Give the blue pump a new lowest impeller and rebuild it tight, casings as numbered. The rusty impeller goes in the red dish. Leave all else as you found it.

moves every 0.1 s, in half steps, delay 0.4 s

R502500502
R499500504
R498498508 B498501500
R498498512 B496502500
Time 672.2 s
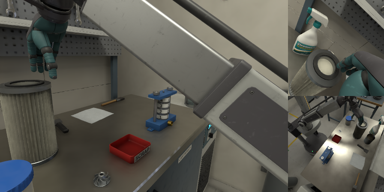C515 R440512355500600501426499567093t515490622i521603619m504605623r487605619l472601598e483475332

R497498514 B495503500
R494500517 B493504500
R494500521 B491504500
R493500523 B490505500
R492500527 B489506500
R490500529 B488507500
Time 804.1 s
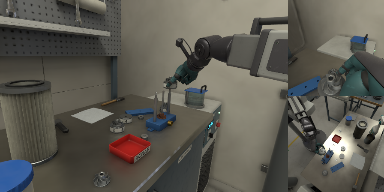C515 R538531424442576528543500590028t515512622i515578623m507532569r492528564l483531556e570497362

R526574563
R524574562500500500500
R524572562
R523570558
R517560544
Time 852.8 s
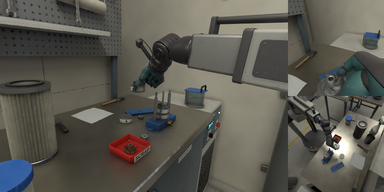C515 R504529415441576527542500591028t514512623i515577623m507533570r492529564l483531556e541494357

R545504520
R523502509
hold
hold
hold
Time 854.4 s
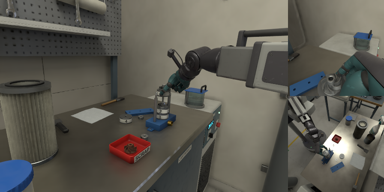C515 R527539425442577527542500591028t515511623i515577623m507533570r492529564l483531556e559503364

R500502502
R500506502
R500514502
R500532502
R500544502
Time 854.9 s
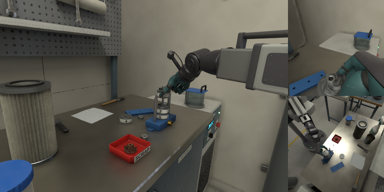C515 R527540425442577527542500591028t515511623i515577623m507533570r492529564l483531556e559503364

R500542502
R500532502
R500520502
R500512502t501513498i501487499
R500506502500498500500t500505500i500496500r500500499
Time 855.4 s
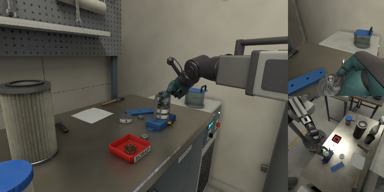C515 R527547425442577527542500591028t515511623i515577623m507533570r492529564l483531556e559510364

Rt500499500i500501500r500500499
Rr499500500
Rr499500500
Rt499499500i500501500r500500499
Rt499497500i500503500r500500499
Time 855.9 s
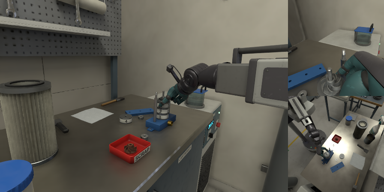C515 R527551425441576527542500591030t516511623i515578623m507533570r492529564l483531556e559513364

Rt500494499i501508499m500500505r500500503l500500503
Rt500493499i501510499m500501511r500501507l500500505
Rt500497499i500506499m499501511r500501505l500501510
Rt500501500m499503510l500501506
R502496500t500503500m499503507r500501503
R512482492t500504500r499501503l500501502
R520464484r499501503l500501503
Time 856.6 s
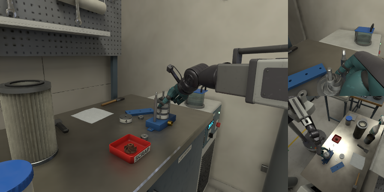C515 R527551425441576527542500591042t515503622i515587622m507533577r492529570l483530560e559513364

R518450473500502500500r499501503
R509440465500506500500m500500501r500501503l500501502
R489430455500514500500l500501502
R470422449498522500500r500500502
R450420447500528500500l500500503
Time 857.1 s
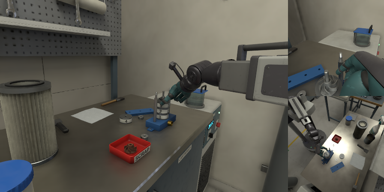C515 R530546423442577527542500591041t515507622i515588622m506536586r491531575l482532566e562507360

R437426450500530500500
R418446460500530500500l500500501
R403472476500530500500l500500501
R398512497500528500500
R407546513500528500500
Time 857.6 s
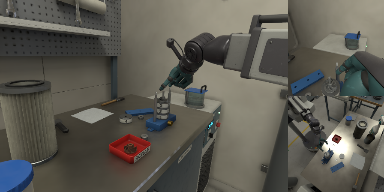C515 R523526410447576537557500582040t515507622i515588622m506536587r491531578l482533570e549491346

R426574523500530500500
R445588529500530500500
R460596535498528500500
R468600534498528500500
R473600533500526500500
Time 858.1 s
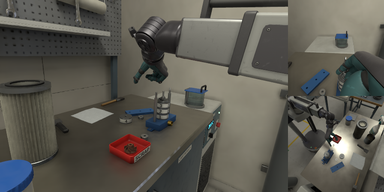C515 R500527407459576550577500563040t515507622i515588622m506536587r491531579l482532570e517495347

R473592533500524500500
R478572526498518500500
R486548518498512500500
R494524509
hold
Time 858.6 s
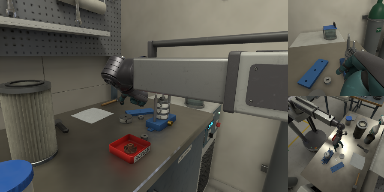C515 R490554416473576559591500541040t515507622i515588622m506536587r491531579l482532571e497517359

hold
hold
R498514512
R493528523
R492534529
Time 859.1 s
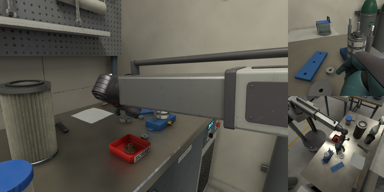C515 R488563419478577560594500534040t515507622i515588622m506536587r491531579l482532571e493523362

R492530529
R493526523
R494520517i500491501
R496512509t500504500i500488501
R499506506t500507500
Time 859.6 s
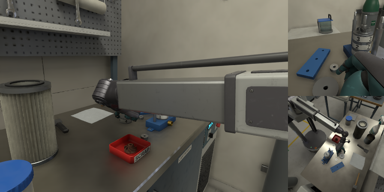C515 R486569424478577560594500534040t515507622i515588622m506536587r491531579l482532571e491528367

Rt500510500i500493500
Rt500502500i500499500
Rt500504500i501492500m500500498r500500498l501500499
Rt500510499i501484499m501498496r500499496l502499496
Rt501516498i502480498m501498496
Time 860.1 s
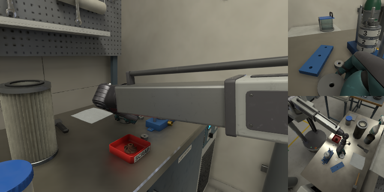C515 R485572427478577560594500534032t515511622i515579623m506536587r491531579l482532571e490531369

Rm500498496r500499496l502499496
Rt500521496i502478496m500498496r500499496l501499496
Rm500499496r500499496l501499496
R500498502t500520496m500499496r500499496l501499496
R500488502m500499496r500499496l501500496
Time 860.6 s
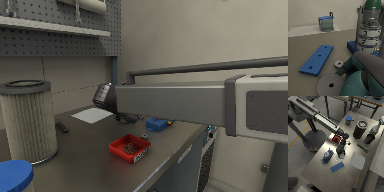C515 R486572427478577560594500534029t516511622i515577623m507534582r491530575l483531566e490531369

R502474500m500499496r500499496
R506458499500494500500m500499496r500499496l500500498
R512444500500486500500m500499496r500499496l500500498
R522424501500478500500
R529408500500472500500m500500497r500500496l500501499
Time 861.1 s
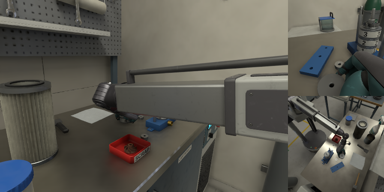C515 R485570427478577560594500534028t515512623i514577623m507532576r492529570l484530560e490529369

R533400501500466500500
R536400501502464502500
R547404502502462502500
R557414500500458500500
R578438500500460500500
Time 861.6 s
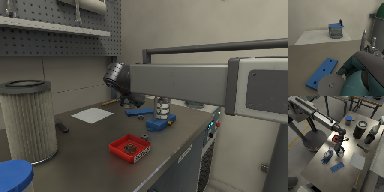C515 R491549427466577554584500554028t515512623i514577623m507532571r492528565l483531557e504511366

R594464499502464500500
R603484497502466500500m500501499r500501498
R601494497500468500500
R582498499500474500500
R557500500500482500500
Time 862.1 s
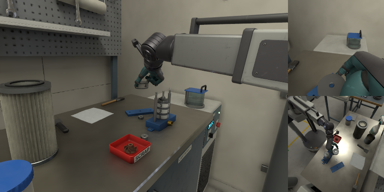C515 R508530426449577538560500580028t515512623i514577623m507532571r492528565l483531557e535495363

R529500500
R510500500500498500500
hold
hold
R498500502
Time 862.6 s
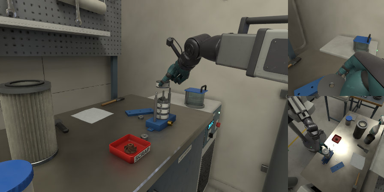C515 R526529425442576527543500590028t514512623i514577623m507532570r492529564l483531557e558494363

hold
R498500502
hold
hold
R500500500
hold
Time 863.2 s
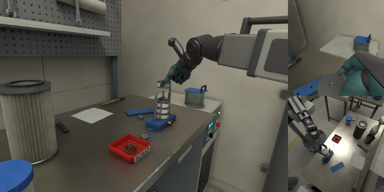C515 R526529425442576528543500590028t514512623i514577623m507532570r492529564l483531557e558495363

hold
R499520504
R501538506
R501544504
R502538502
R500528500
R500516500
R500508500
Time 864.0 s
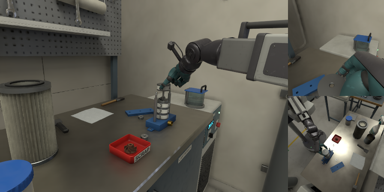C515 R526534425442576528543500590028t514512623i514577623m507532570r492529564l483531557e558500364

hold
R498500502
hold
R500500502
R500508502
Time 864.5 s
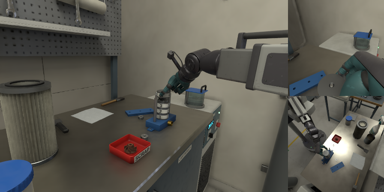C515 R527540425442576528543500590028t515512623i514577623m507532570r492529564l483531557e558504363

R500516502
R498520502
R498518500
R500514500
R500510502t501515497i502483498
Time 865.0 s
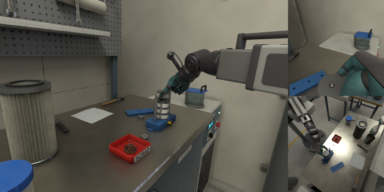C515 R526541425442576528543500590028t514512623i514577623m507532570r492529564l483531557e558505364

R500506502500498500500t500505500i501494500r500500499
Rt499500500i500501500r500500501l500500501
R498502502498498500500t499499500r499500500l499500500
R498502502t499499500r500500499l500500499
Ri499500500r500500499l501500500
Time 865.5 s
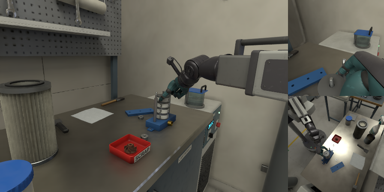C515 R526545425441576527542500591028t515512623i514577623m507532570r492529564l483531557e559508364

Rt499497500i500502500l501500500
Rt500494499i501509500m500500505r500500503l500499504
Rt500495499m500501510l500500505
Rt501499499m500502511r499501509l500501509
Rt500502500m500503510l500501505
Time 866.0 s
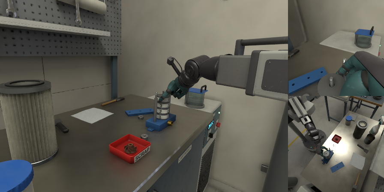C515 R526545425441576526541501591032t515509623i514580623m507533570r492529564l483531556e559508364

Rm499503507r500501504l500500506
Rt500502500m499502505r500501503l500500505
R502500502r500501503l500501506
Rr500501503l500502504
Rr500501502l500501502
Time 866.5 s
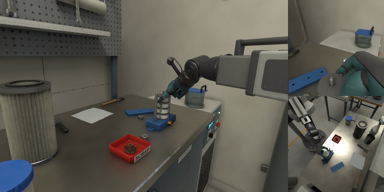C515 R526545425441576526541501591041t515506622i515588622m507535583r491530573l482531564e559508364

R498500500m500500501l500501501
R503492496l500500501
R512480490
R521464486
R526450481
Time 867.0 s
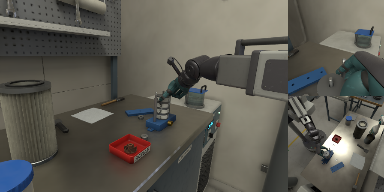C515 R527545425441576526541501591040t515507622i515588622m506536586r492531578l482532570e559507364

R522448484
R510456492
R502472500
R500488502
hold
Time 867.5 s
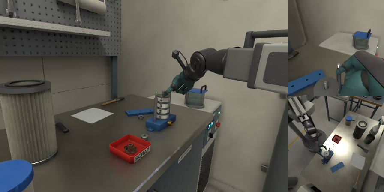C515 R531536421441576526541500591040t515507622i515588622m506536587r492532578l482532570e564499360

hold
Rt500499500i500501500m500501501
Rt500496501i502505500m499506511
Rt500490501i504510498m499521527
Rt500486500i507513497m499552534
Rt500487499i505510497m501560523
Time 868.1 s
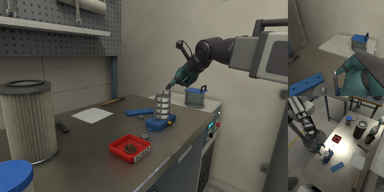C515 R532531421441576526541501591040t515507622i515588622m506536587r492532578l482532570e564496359

Ri504506498m501545509
Rm501523500
hold
Ri501500500
R492492511501494494500t500505500i501497501m500496500
